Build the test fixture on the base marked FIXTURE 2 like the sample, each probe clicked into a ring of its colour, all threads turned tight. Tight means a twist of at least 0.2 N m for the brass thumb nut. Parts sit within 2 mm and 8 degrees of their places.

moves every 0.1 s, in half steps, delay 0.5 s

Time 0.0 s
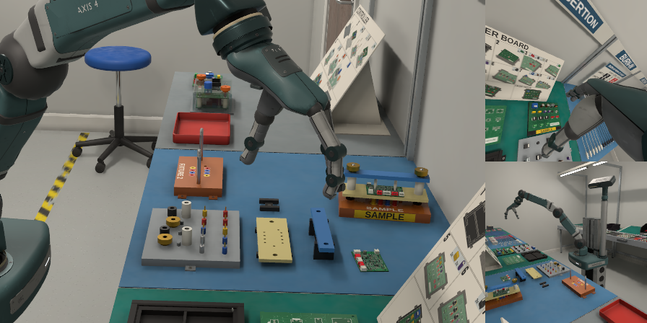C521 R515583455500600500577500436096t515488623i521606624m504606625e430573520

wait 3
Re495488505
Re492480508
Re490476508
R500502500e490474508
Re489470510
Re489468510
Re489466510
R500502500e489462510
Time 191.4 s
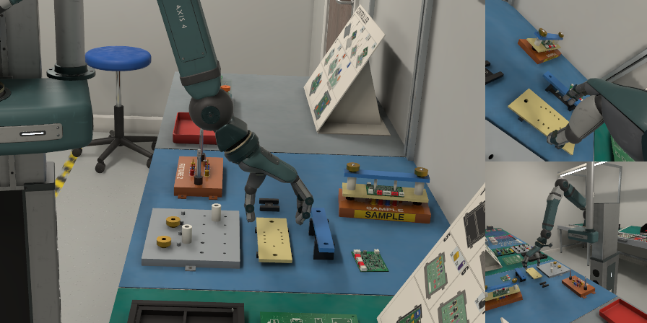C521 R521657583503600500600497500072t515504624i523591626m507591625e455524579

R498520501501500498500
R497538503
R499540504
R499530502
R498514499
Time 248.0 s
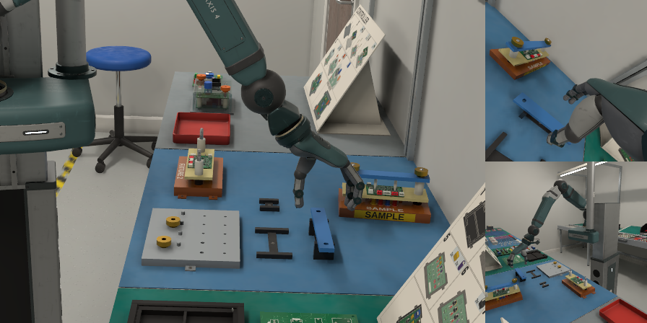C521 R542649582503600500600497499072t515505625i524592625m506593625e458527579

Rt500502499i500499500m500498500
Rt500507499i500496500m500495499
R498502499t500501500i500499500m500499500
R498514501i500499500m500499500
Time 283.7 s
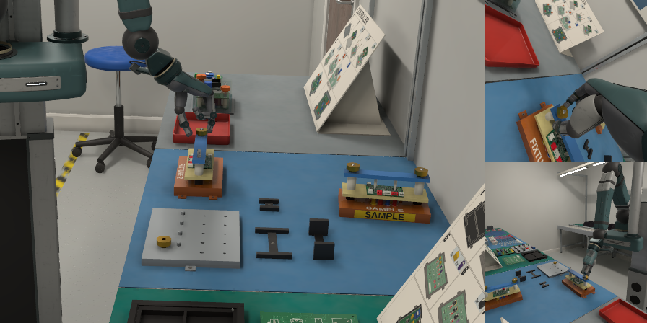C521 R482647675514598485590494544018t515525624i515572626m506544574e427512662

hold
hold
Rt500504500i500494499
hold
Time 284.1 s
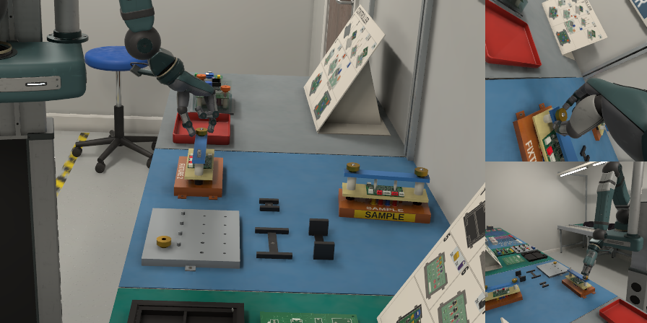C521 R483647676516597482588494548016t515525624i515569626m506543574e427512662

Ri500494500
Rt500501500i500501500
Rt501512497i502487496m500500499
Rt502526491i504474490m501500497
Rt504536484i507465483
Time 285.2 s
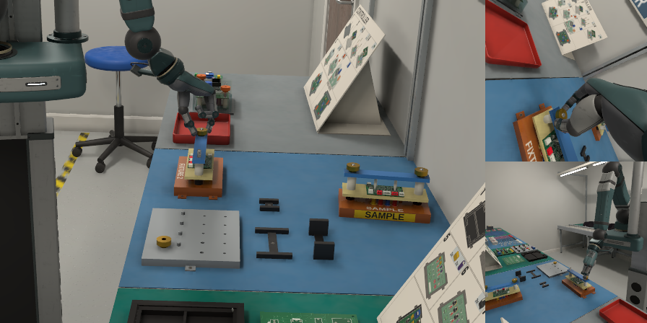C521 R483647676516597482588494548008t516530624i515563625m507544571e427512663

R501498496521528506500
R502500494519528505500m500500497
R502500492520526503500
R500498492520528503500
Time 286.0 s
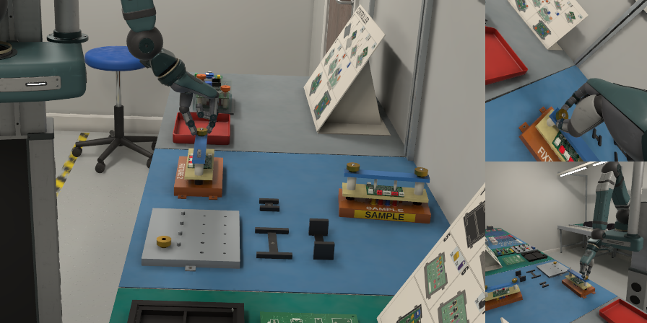C521 R483647676506600501598494520008t511530623i516563625m507544565e428512661

R497500489521526497500
R496502491524526496500t514535484
R494502490524526494500
R494502490524526494500
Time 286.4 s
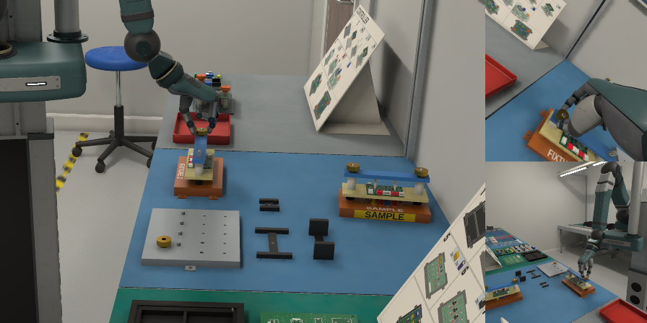C521 R483647676506599516600494499008t510531623i517563625m507544563e428513660

R494502490525526492500
R494502490523522490500
R494502490514514493500t514535484
R496502493507506498500
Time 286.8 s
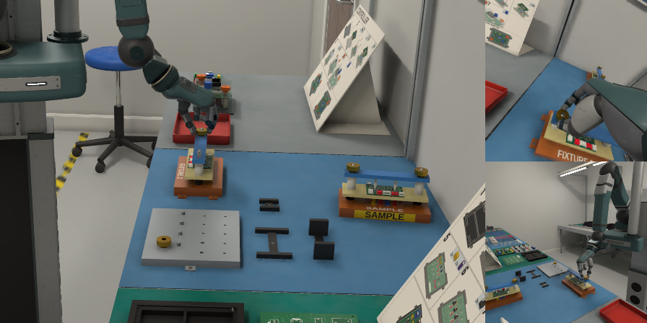C521 R483647676513594530597494478008t510531623i517563625m507545563e430514659

Rt515534484i505465482
R498500493
Rt512526490i503473488
R499500496t504510497i501490497
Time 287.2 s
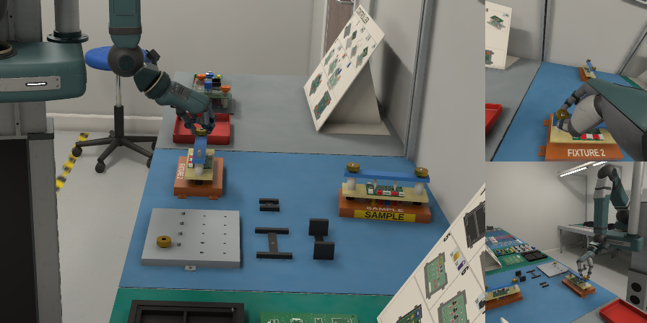C521 R483647675526586545591494460008t511531623i517564625m507545563e434518659

R499500498t499499500i500501500
Rt499497500i500503500
R501500498498500499500t500495500i500504500
R501500498494496500500t502491500i499507499m500499505
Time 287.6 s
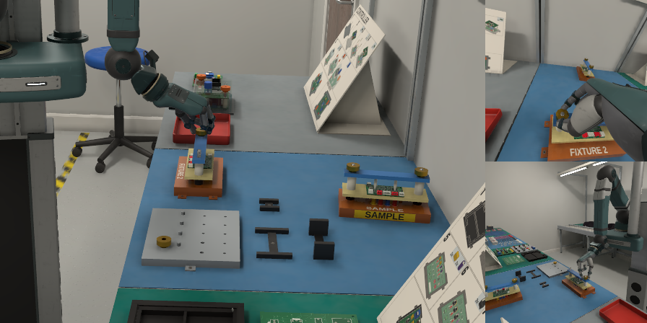C521 R483647675527585545591494458008t512531623i517564625m507545563e434518659

R500500500489490501500t504493501m500499506
R501498502484486500500t503497501i498502500m500500506
R501498502479482501500t502500501m500500506
R501498502479480501500m500500505
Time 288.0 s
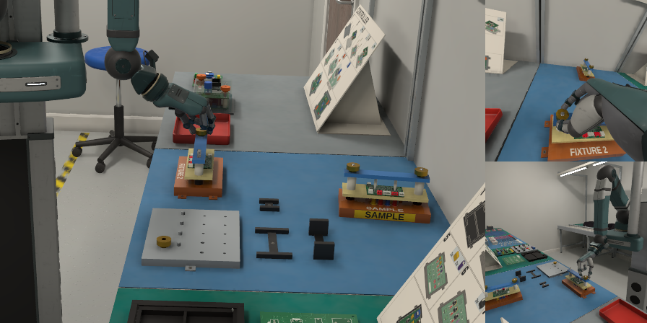C521 R483647675527585546591494458011t511529623i517567626m507545563e434518659

R501496504479480501500m500499504
R501498504479480501500m500500502
R501500504479480501500
R501498504479478501500
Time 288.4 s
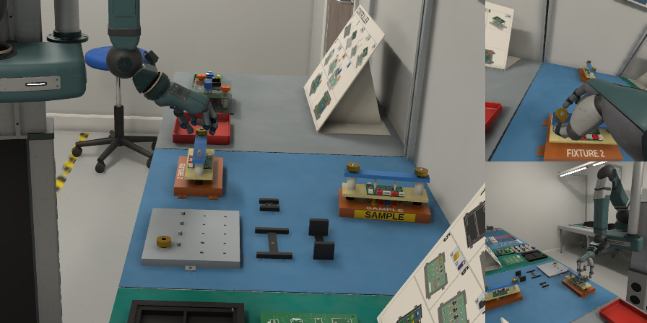C521 R483647675523588540593491465022t514521624i516573625m507544568e433517659

R501498504479478503500
R501498504481478501500
R499498504481478501500
R499500504481478501500
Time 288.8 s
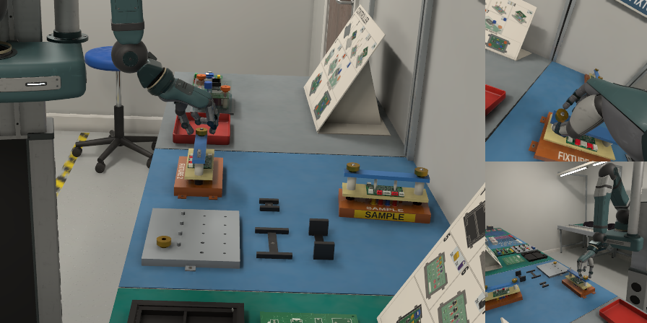C521 R483647675517594529597488481020t514522625i515572626m507543573e431515660

R499500504481478501500
R501498504481478501500
R501498504481478501500
R499500504481478501500
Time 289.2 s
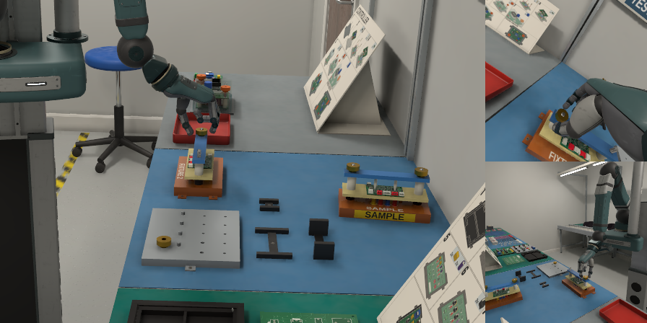C521 R483647676513598516599487500020t514522625i515572626m507544574e430514660

R499500504482478499500
R499500504487484501500
R499500502492490500500
R499500502496494501500
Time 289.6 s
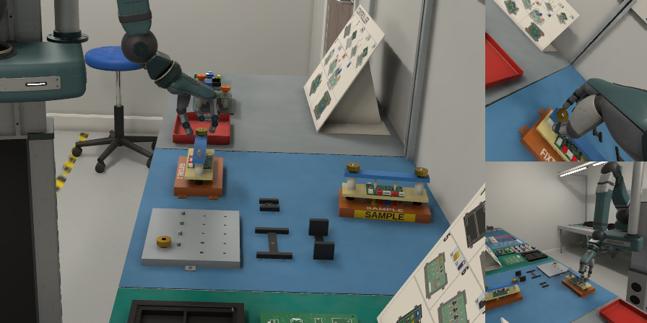C521 R483647676510599501597490520020t514522625i515572626m507544574e428512661

hold
hold
hold
Rt501506500i500494500
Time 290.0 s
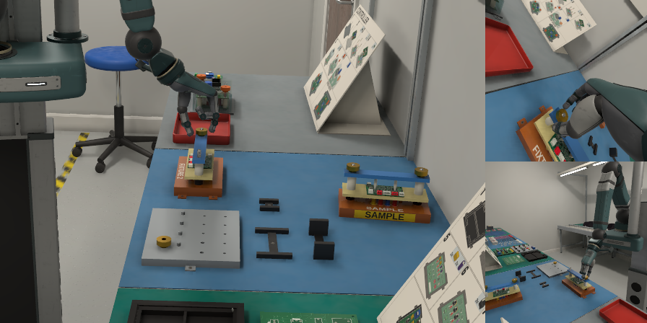C521 R483647676510599492594493534020t514522625i515572626m507544574e427512662

hold
Ri500494500
Rt500505500i500494500
Rt500500499i500494500
Rt501511497i502489497m500500499
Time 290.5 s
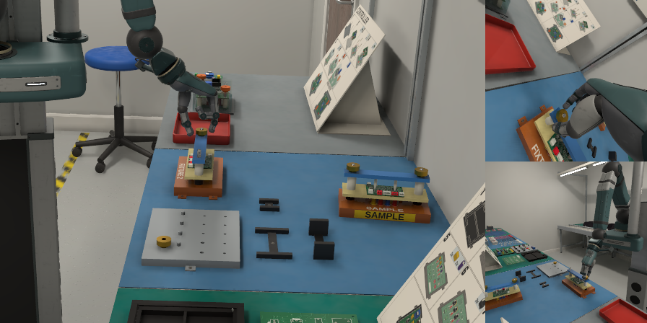C521 R483647676510599490593494537020t515522625i515572626m507544574e427512662

Rt502521493i504480492m500500497
Rt503529489i505473488
Rm500500497
Rt502530488i505472487m500500497
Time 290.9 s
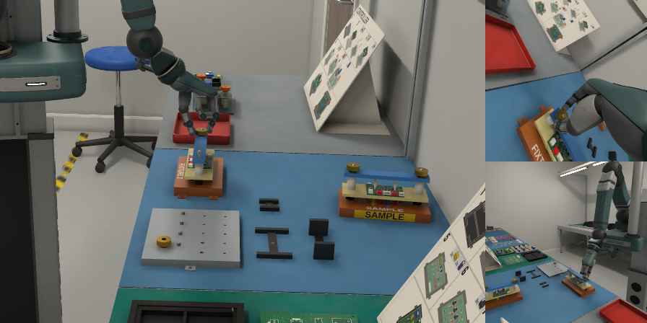C521 R483647676510599490593494537012t515528625i515565626m507544574e427512662

Rt502532487i506468485m500500497
Rt502535484i507465482m500500497
R501498496504506501500m500500497
R502498494514518504500m500500497
R502498494519526505500m500500497
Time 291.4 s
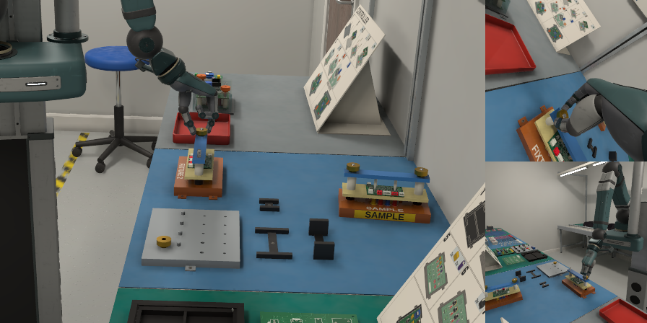C521 R483647677510599490593494537008t517530624i515563625m507544570e427512662

R502498492521528506500
R502498492522528504500m500501498
R503498490522530502500
R501498488522530502500
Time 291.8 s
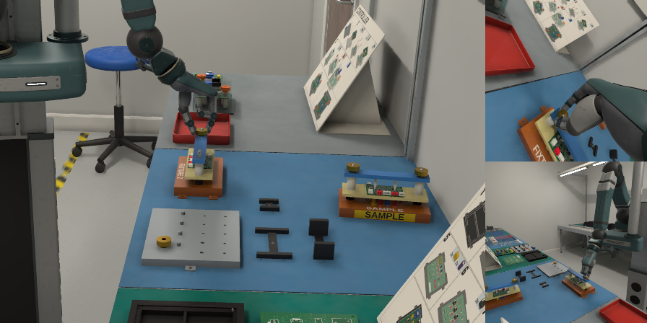C521 R483647677508599494595494531007t517531624i516563625m507544566e427512662

R501498488523530500500
R500500485523530498500
R498500485523528498500t509534484
R498500483523528498500
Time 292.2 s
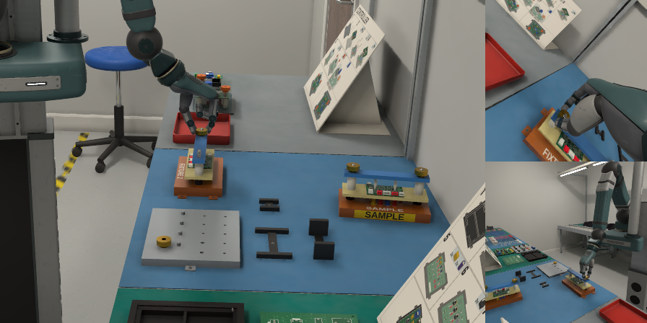C521 R483647677505600507599494512007t514531624i517562625m507545564e428512661

R497500481524528496500
R495500480527528493500t509534484
R495502480527528491500
R495500480520522493500
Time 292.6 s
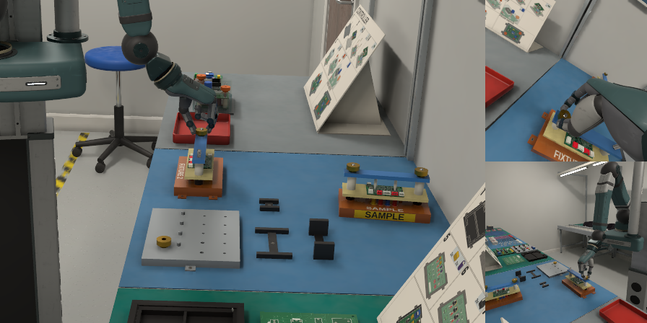C521 R483647677509597524599494487006t510532623i518562625m507545563e429513660

R495500480511512497500
hold
hold
R496498482500502500500t507526490i502473488
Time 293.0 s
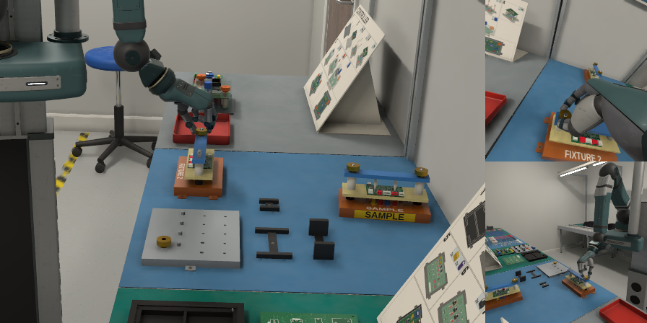C521 R483647677520590539594493468006t509532623i518562625m507545563e432516660

R498498485t502509498i500490497
Rt500499500i500501500
R498494485t500497500i500503500
R497472487t500496499i500504499
R499452487498502499500t502492500i498508499m500499505
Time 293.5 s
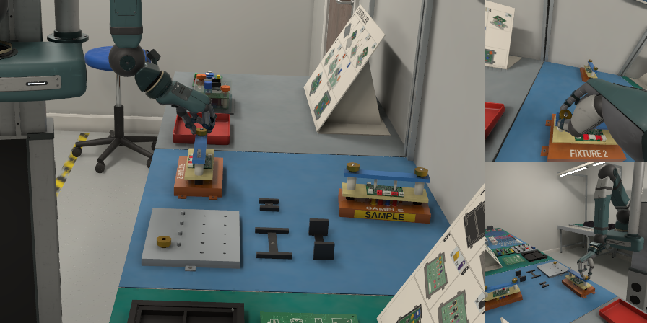C521 R483648677523588542593494463006t509532623i518562625m507545563e433517660

R496458462494504500500t504492501i497506500m500498507
R491478425489510501500t504495501m499498508
R490494404487512503500t503499501m499500506
R490504398484512504500i499500500
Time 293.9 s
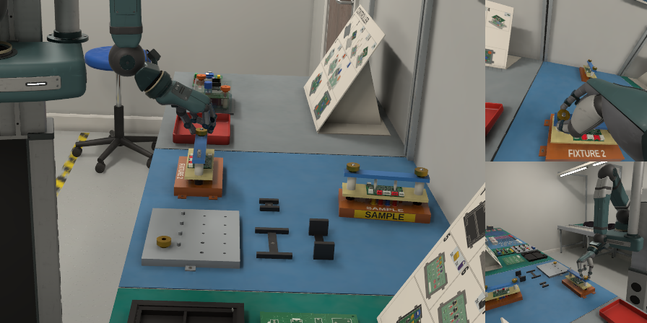C521 R483646675522588542593494463012t509528623i519566626m507545563e431515659

R488508397484512504500t502501501
R486510395486514505500t501500500m500500501
R488512391486514507500t501500500m500500501
R489512394486514507500
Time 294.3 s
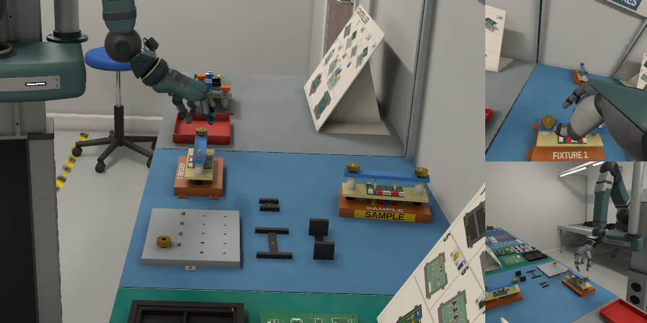C521 R482639666524590537591493460021t513521624i516572625m507543570e425509654

R489512394486512507500
R489514394485512509500
R487516393487512509500
R489516394487512509500
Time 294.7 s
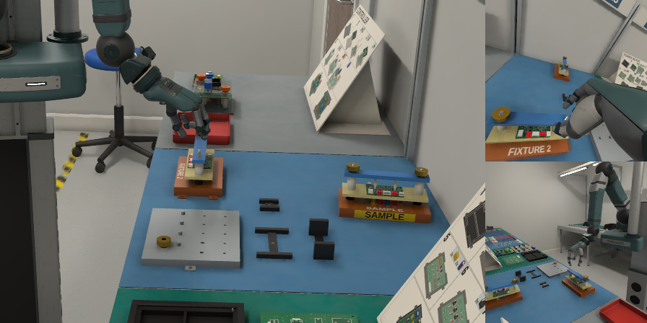C521 R479641642524594524587491451021t515522624i515572625m506543573e424509641

R487516393487510509500
R487516393489510510500
R489518394489508510500
R489520394489508510500
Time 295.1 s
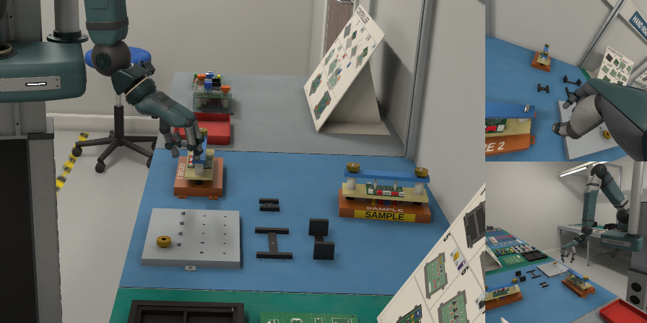C521 R477644622520597514583491445021t515522624i515572625m506543574e423510633

R488522397491506510500
R488522406491504510500
R490520427494504507500
R492518452497502503500
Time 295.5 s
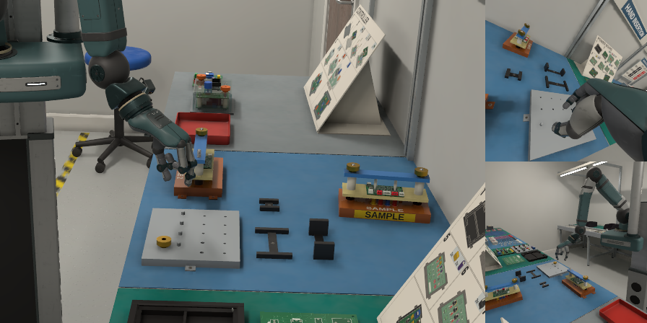C521 R474648597514599504579492439021t515522624i515572625m506543574e422514620

R494510476498500501500
hold
hold
R498500499500500500500
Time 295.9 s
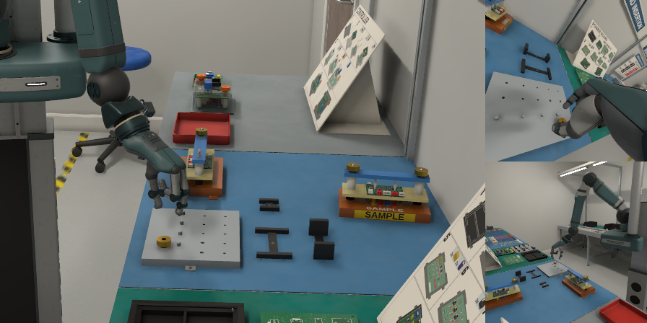C521 R472652578507600498577494436021t515522624i515572625m506543574e422518612

R498504499
R500520500
R500538500
R500542500
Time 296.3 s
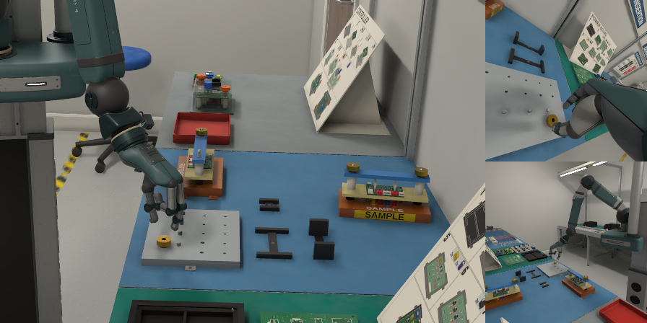C521 R471655572505600496576494435021t515522624i515572625m506543574e422521608

R500534500
R500518500
hold
hold
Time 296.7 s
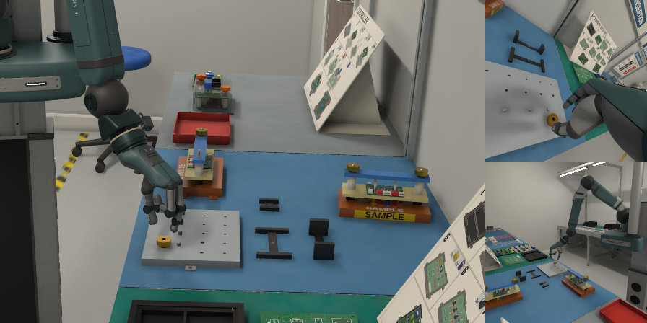C521 R471656572505600496576494435021t515522624i515572625m506543574e423522608

Rt500505500i500495500
hold
Rt500505500i500494500
Rt500504500i500494500
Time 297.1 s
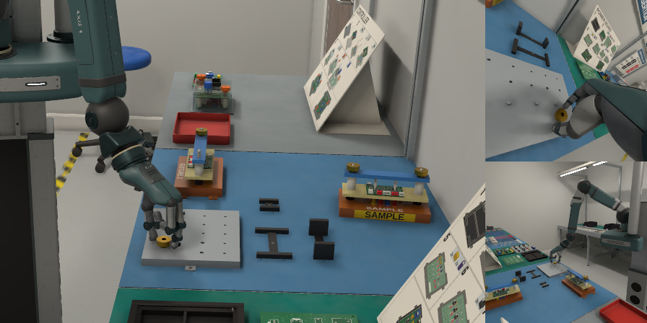C521 R471664572505600496576494435021t515522624i515572625m506543574e426528605

Rt500504500i500494500
Rt500504500i500499500
Rt500504499i500495499
Rt501509497i502489496m500500498
Rt501514495i502483494m500500497
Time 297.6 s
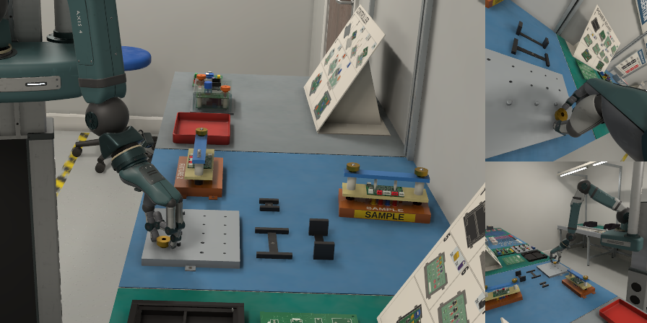C521 R471664572505600496576494435013t515527624i515567626m506543574e426528605

Rt501515496m500500497
R500498500t501516496i502486496m500500497
R500484506500498500500m500500497
R501470519500496500500m500500497
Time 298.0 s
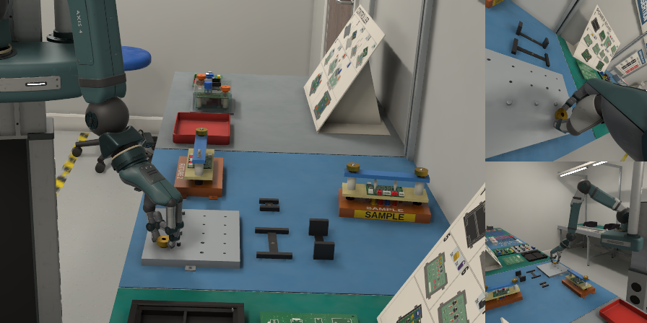C521 R471663572505600496576494435010t515528625i515565626m506543574e426528605

R508462548500490500500m500500497
R512462578500484500500
R517464593500480500500i502485495m500500497
R517464600500478500500
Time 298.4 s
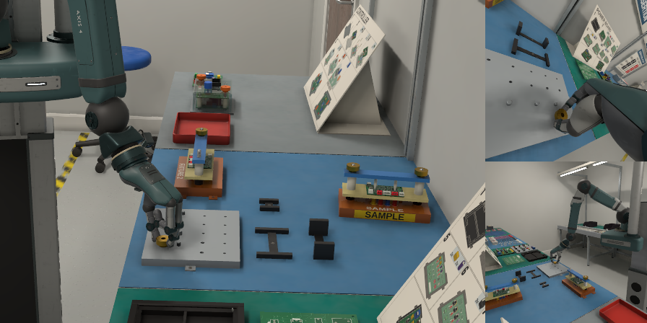C521 R471663572505600496576494436009t515529624i515563625m506544570e426528605

R518466604500476500500m500500497
R517468606500474500500
R519470607502474501500
R519470607502474501500m500501499
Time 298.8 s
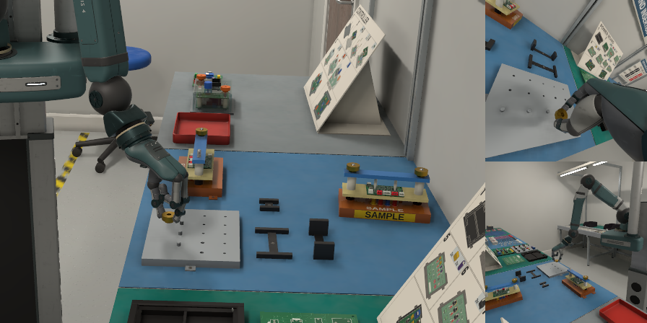C521 R473655584505600496582494443009t515529624i515564625m506544567e425521612

R519470608502474501500
R521472609502474501500
R519476608502474501500
R518480602502474501500
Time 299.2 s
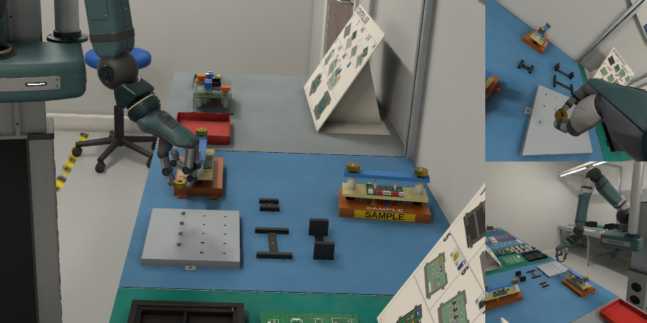C521 R476648606506600496591493459009t515529624i515563625m506544564e424513625

R513496574502482501500
R507510543502490499500
R505512522
hold
